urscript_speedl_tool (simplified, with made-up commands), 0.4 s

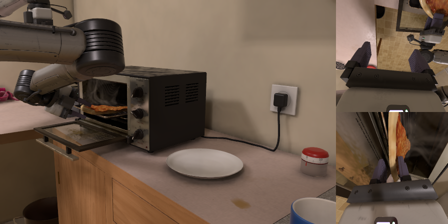R -266 199 945, 66 48 57, 36 -88 32, 30. L -423 -9 1054, 0 100 0, 61 0 -79, 94. Camera 314, 0 21 98, 100 -1 0

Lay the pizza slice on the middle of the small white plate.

right: speedl(in_tool([-0.001, 0.011, 0.021, -0.31, 0.00, -0.01]), a=5)
right: rq_move(175)
left: speedl(in_tool([0.000, 0.000, 0.000, 0.00, 0.00, 0.00]), a=5)
left: rq_move(0)
